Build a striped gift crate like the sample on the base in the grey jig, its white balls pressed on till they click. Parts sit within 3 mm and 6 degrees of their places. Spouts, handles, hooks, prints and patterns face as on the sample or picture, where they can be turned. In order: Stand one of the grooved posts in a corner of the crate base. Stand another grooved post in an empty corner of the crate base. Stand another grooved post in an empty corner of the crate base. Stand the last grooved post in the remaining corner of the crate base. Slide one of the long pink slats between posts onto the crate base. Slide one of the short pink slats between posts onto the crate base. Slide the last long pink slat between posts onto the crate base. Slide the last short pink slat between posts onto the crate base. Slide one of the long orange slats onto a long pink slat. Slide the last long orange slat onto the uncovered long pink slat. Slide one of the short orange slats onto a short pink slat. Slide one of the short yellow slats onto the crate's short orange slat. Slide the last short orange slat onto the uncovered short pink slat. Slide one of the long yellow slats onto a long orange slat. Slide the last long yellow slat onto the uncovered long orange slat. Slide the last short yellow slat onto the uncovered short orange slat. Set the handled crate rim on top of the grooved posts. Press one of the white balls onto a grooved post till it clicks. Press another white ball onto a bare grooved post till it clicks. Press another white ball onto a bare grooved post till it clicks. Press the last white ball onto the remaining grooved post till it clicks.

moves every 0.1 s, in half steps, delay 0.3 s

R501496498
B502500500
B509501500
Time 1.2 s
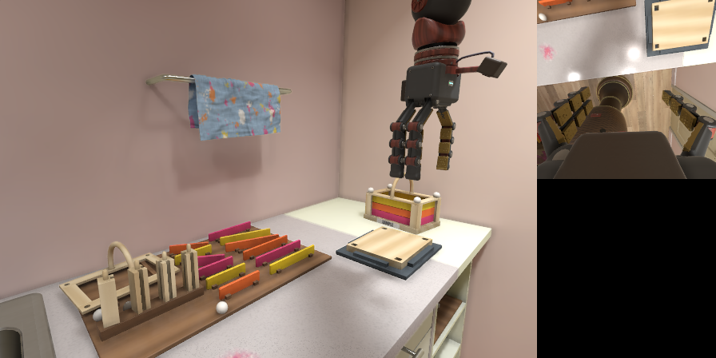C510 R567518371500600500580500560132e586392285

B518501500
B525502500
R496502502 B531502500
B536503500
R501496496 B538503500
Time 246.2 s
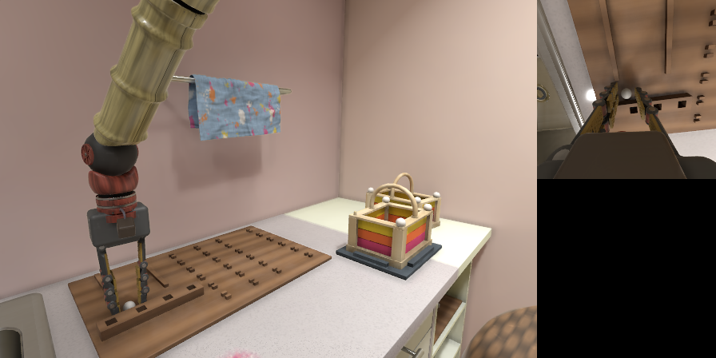C510 R430576370500600500580500560034e498438327

hold
hold
hold
hold
R503482500
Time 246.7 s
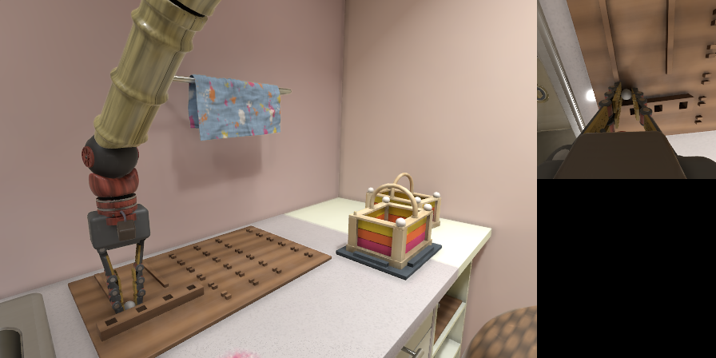C510 R431577370500600500580500560020e498439327

R504464501
R512442504
R526430509498502499500
R548426523498506499500
R571432532498508499500
R586442542500510500500
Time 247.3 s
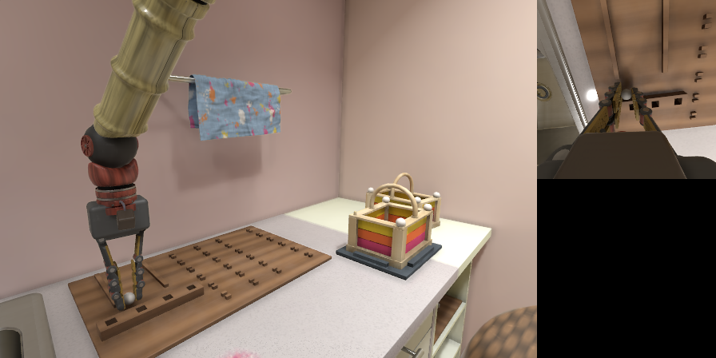C510 R431571370500600500580500560020e501435326

R592452543500510500500
R597462544498512499500
R597468547500512497500
R599472548501512498500
R600474547501512498500
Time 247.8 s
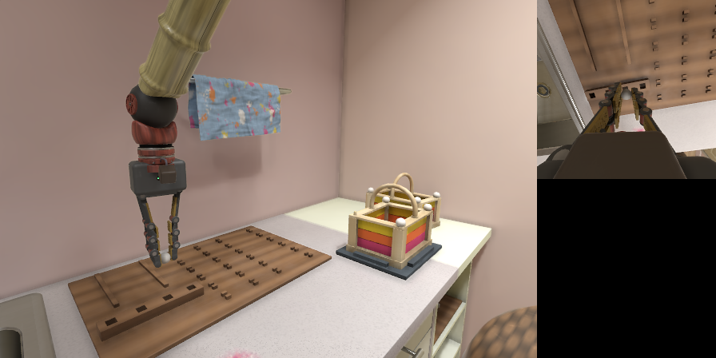C510 R449555379499600500584501555020e515422326

R601478548500512497500
R601480548500512497500
R601484548500512500500
R601486548500512500500
R603486549501512498500
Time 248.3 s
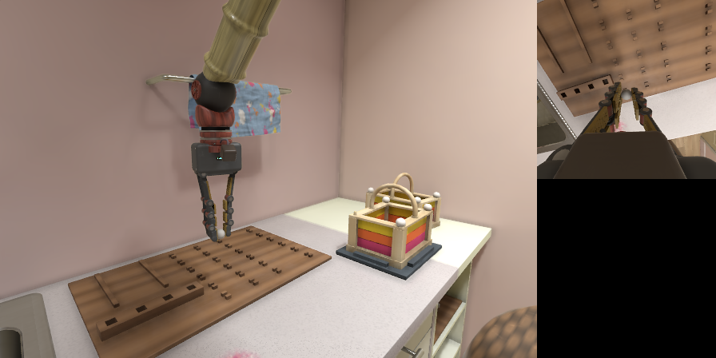C510 R471548390499600500589501546020e530414329

R603488549501512498500
R601490548501510498500
R601490548500512497500
R601490548500512497500
R600492549501512498500
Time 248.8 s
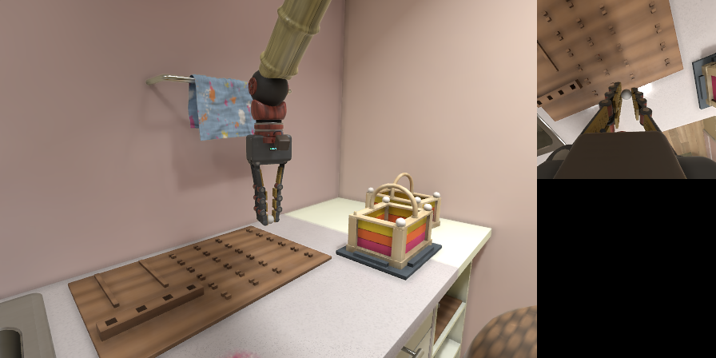C510 R500545404499600499594501535020e542411333

R600492549501512498500
R600494547501512498500
R600494547501512498500
R598496545501512498500
R589494541501510498500
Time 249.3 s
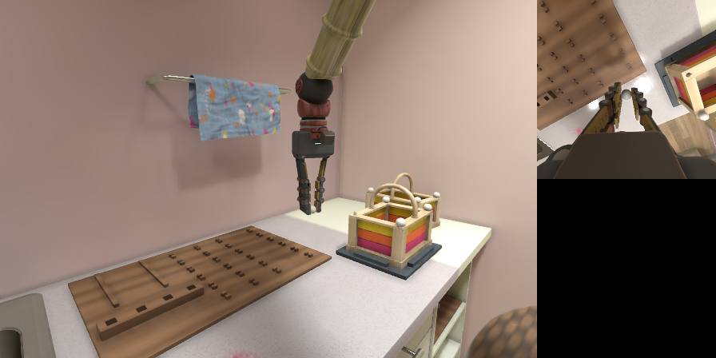C510 R527543418499600499597501525020e554411338

R577496534501508498500
R554496525501506498500
R532496514501504498500
R515496504
R506496499
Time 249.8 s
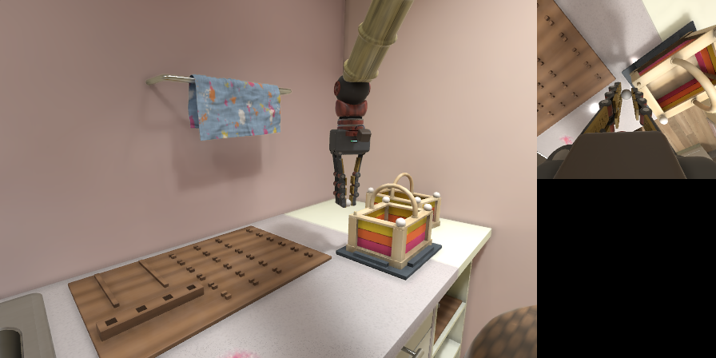C510 R549543429499600499599501516020e564414345

hold
R501496498500502500500
hold
hold
hold
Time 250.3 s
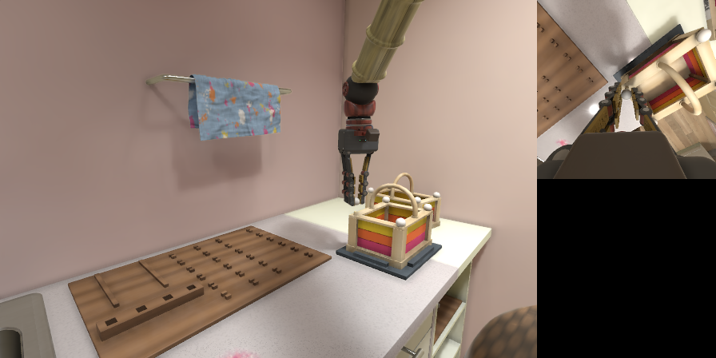C510 R556543432500600499599501513020e566415346

hold
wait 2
R500504497
R501512496
R501518496502500501500
R499520494
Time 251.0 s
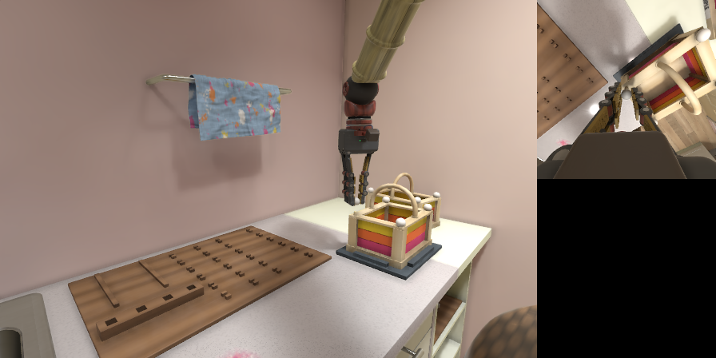C510 R556543432499600499599501512020e566415346

R499518494503500500500
R501512496
R500504497
hold
hold
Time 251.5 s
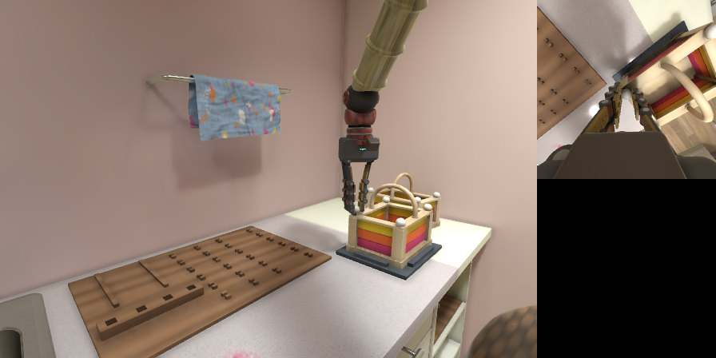C510 R556549432499600500599501512020e566416348

R500496497
R500498497
R501504496
R502510494
R500516493497500500500
R501526488
R502534487
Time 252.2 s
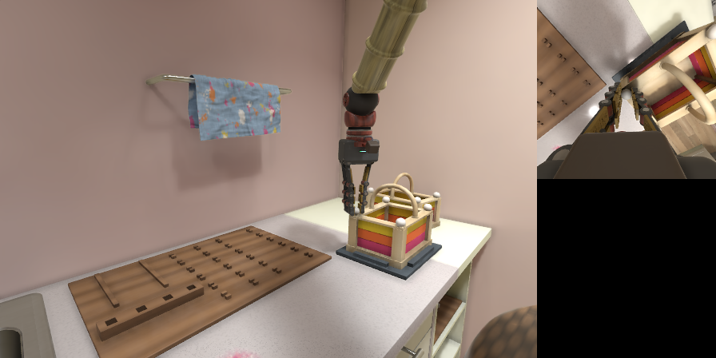C510 R556550432499600500599501512020e566417348

R502542487496500499500
R502548484
R503554482
R503556482
R503554482
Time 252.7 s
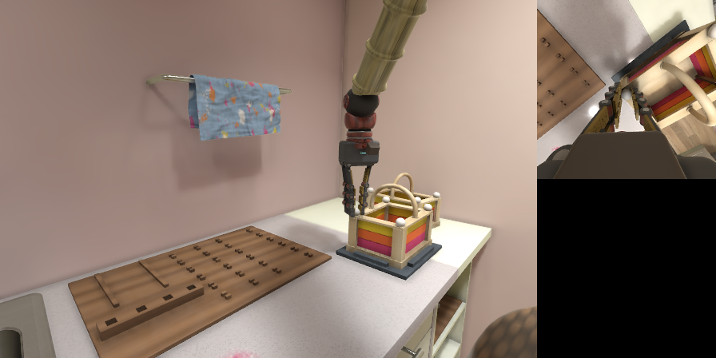C510 R556551432500600500599500512019e565418350

R504548485
R502540487496500502500
R501526488
R500510493499500502511
R499502494500500503500
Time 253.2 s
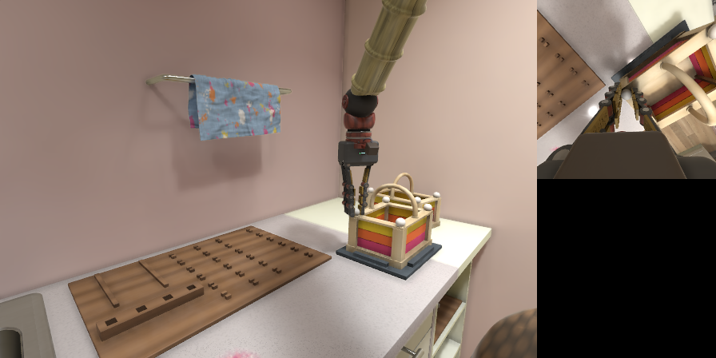C510 R556551432500600500599500512019e565419350

R500496497
R500494497
R501494496502500501500
hold
hold
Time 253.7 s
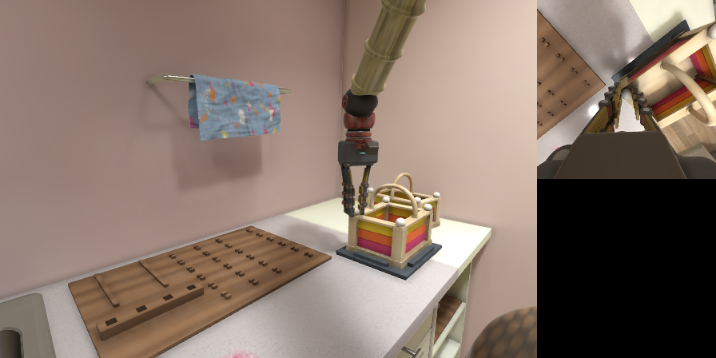C510 R556550432500600500599500512021e565418349

hold
hold
R500496497
R500486497
R500470497
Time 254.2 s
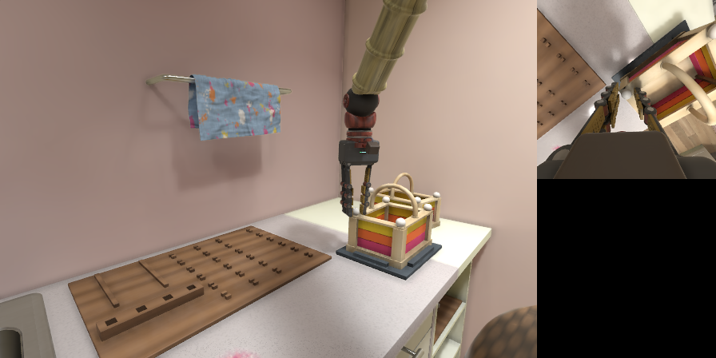C510 R556550432499600500599501512031e566417348

R499444494
R499420492500500500529
R501406481
R504404468
R505412459
R505422459
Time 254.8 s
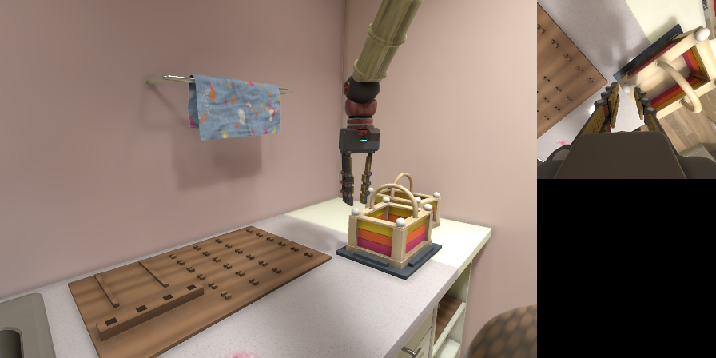C510 R556540431499600500599501512031e566413344

R504444468
R503464480
R501484488
hold
hold
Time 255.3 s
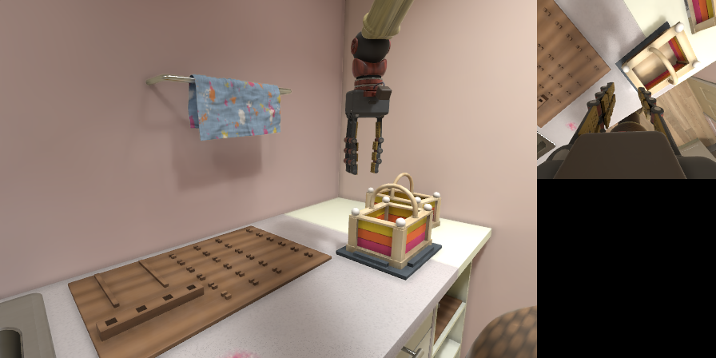C510 R557519423499600501599501512052e568402329

hold
hold
hold
hold
hold
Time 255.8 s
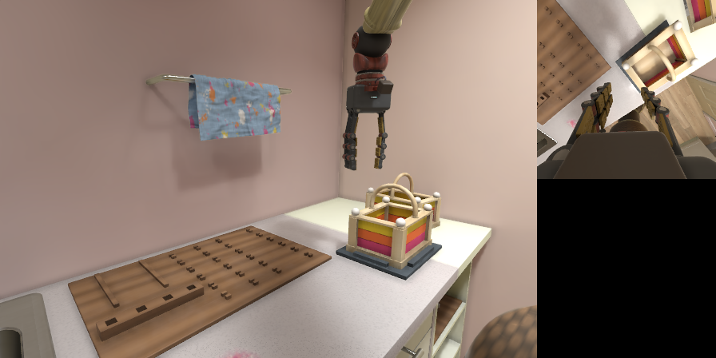C510 R557518422499600500599501512060e568402328

hold
hold
hold
hold
hold
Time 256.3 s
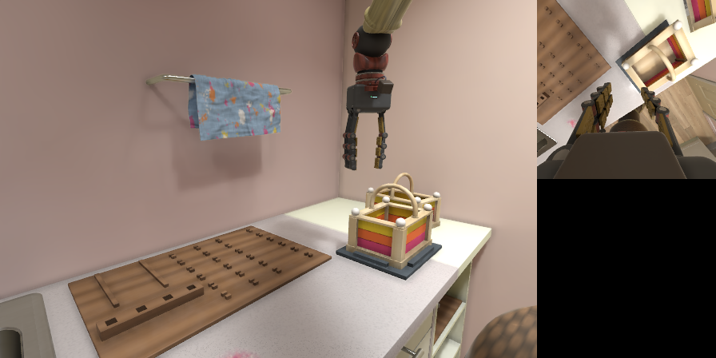C510 R557518422499600500599501512060e568402328

done
